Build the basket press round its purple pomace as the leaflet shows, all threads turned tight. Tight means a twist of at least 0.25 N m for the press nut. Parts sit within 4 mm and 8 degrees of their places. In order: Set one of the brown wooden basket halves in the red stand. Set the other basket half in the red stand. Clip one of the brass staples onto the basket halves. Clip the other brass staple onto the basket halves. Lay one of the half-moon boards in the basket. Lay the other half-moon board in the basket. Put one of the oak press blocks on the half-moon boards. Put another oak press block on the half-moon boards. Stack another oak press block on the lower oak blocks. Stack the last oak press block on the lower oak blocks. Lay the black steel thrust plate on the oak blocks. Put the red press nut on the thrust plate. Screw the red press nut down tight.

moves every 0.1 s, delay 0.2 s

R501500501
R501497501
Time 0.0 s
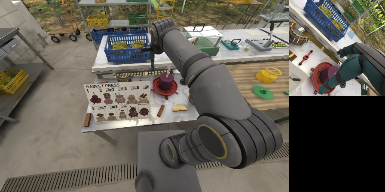C555 R515582362500600500497500600081t513490603i518589604m503590605e542547262

R501491501e500492500
R501482500e500483500
R500474500e500475500
R500468500e500473501
R500470501e500473501
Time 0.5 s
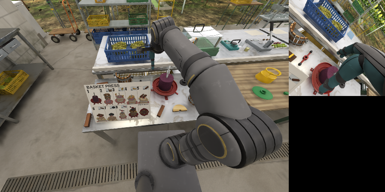C555 R515581362500600500497500600081t513490603i518589604m503590605e542547262

R501472501e500474500
R501475501e500474500
R501474501e500474500
R501475501e500474500
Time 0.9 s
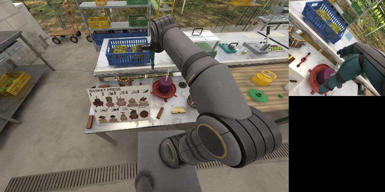C555 R515580362500600500497500600081t513490603i518589604m503590605e542547263

R501479501e500474499
Re500481499
R501495500
hold
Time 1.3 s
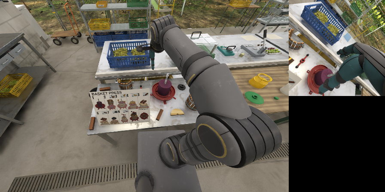C555 R515581362500600500497500600081t513490603i518589604m503590605e542547263

hold
R512507499499497500500t500501501i500499501m500498500
R525517496498493500500t500507501i500493501m500493500
R542529493497489500500t500511501i500488501m500488500
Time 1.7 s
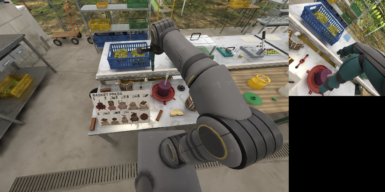C555 R515582362500600500497500600081t513490603i518589604m503590605e542547262

R553537490496485500500t500515501i500490500m500488500
R560542490496483499500t500512500i500494499m500488500
R563545490495481499500t500512500i500493499m500488500
R564546493495480498500t500512500i500490500m500488500
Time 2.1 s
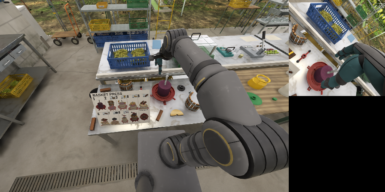C555 R526591360500600497485503599065t513500605i518577606m503579605e544547258

R564546497495478498500t500513500i500489500m500488500
R564545503495475497500t500509500i500488500m500495500
R563545508495472497500t500503500i500495500m500495500
R563545515496469496500i500497500m500499500
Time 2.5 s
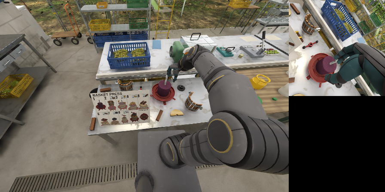C555 R548606357503600492463509592038t513515605i518567606m503564605e546547261

R561545520496466496500t501507498i500495499m500496499
R559547522497464495500t500502500i500498500m500498500
R557551520497462495500t500507499i500495499m500497500
R553556514497462494500t499498500i500501500m500500501
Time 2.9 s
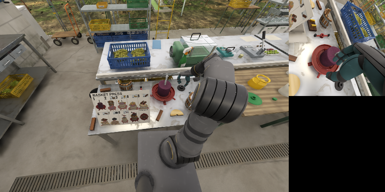C555 R570622360510599488434516573028t513519604i518560605m504560605e545550285

R549560509497461494500t500498500i500501500
R544563504498462493500
R540563500499463494500
R533556498500469495500m500500499
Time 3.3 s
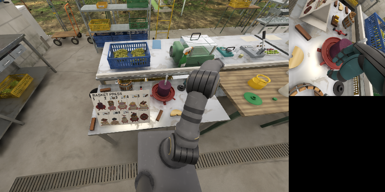C555 R589641366521597491410523536024t513522604i518558605m504559606e554565308

R524544498500476496500
R514527499501486497500
hold
hold
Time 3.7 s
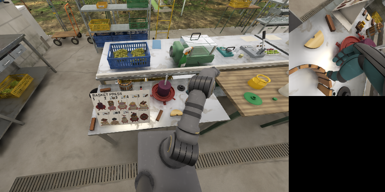C555 R602661366529596500404529499026t513520604i518559605m504559605e563580317

hold
hold
hold
R500513499
R499525499
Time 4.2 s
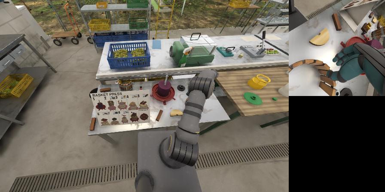C555 R603664366530595502405530494026t513520604i518559605m504559605e564581317

R499532499
R500527500e500514507
R500517500
hold
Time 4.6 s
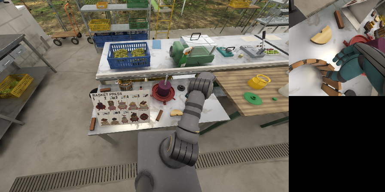C555 R603672365530595502405530494026t513520604i518559605m504559605e565584319

R500502500
hold
hold
Rt500504500i500495500m500496500
hold
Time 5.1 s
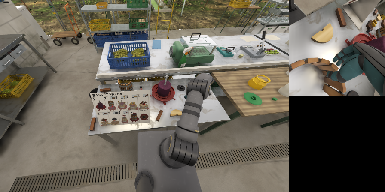C555 R603675365530595502405530494026t513520604i518559605m504559605e565587320

Ri500495500m500496500
Rt500503500i500495500m500496500
Rt500503500i500495500m500496500
Ri500495500m500496500
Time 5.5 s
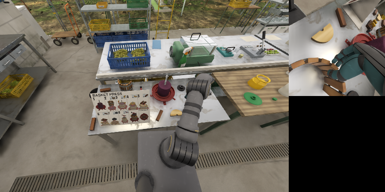C555 R603675365530595502405530494017t513524604i518554605m504555605e565587320

Rt500503500i500495500m500496500
Rt500503500i500500499m500496500
Rt500503500i500501499m500496500
Rt499500500i500501500m500495500
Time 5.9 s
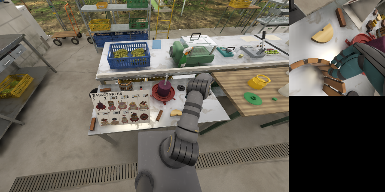C555 R603675365530595502405530494010t513527604i518549606m504550605e565587320

Rt500503499i500496499m500499499
Rt501509497i500492498m500498498
Rt502516494i499489496m500497497
Rm500496498
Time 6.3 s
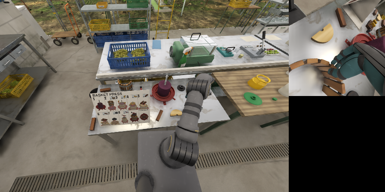C555 R603675365530595502405530494008t513527604i518548605m503548605e565587320

R500492500
R500480500t501514495
R499462501500501499500
R499444503500504499500
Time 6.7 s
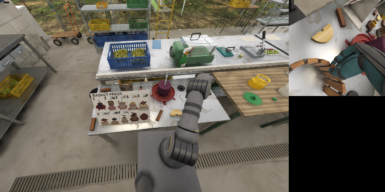C555 R603674365530595502405530494005t513529604i517547605m503548604e565587320

R499432507500510499500
R499427511500516500500
R497426515500523500500
R495426517500529500500
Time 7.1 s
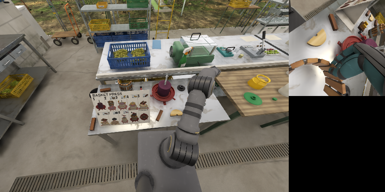C555 R603655367531595500405531500005t513529604i517547605m503547604e563579317

R493426517500532500500
R491426515500533500500e494490494
R489427512500533500500
R487428509500532500500
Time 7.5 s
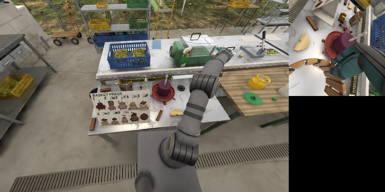C555 R601630372529595490410531532005t513529604i517547605m503547604e562573313

R487435507500528500500
R490446504500523500500
R493463503500516500500
R496480501500509500500
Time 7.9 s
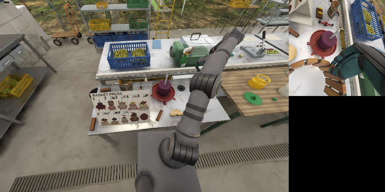C555 R597605375524595480428531562005t513529604i517547605m503547604e560569310

hold
R500498500
hold
hold
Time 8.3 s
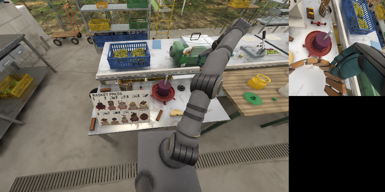C555 R595598375521595478435531570005t513529604i517547605m503547604e560569310

hold
B502503500
B507510502
B515521504
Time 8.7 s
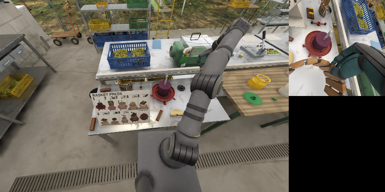C555 R596598375521595478435531570005t513529604i517547605m503547604e560569310

R497500502499500500500 B523533506
R496500502 B530542507
B535548508
B537552509
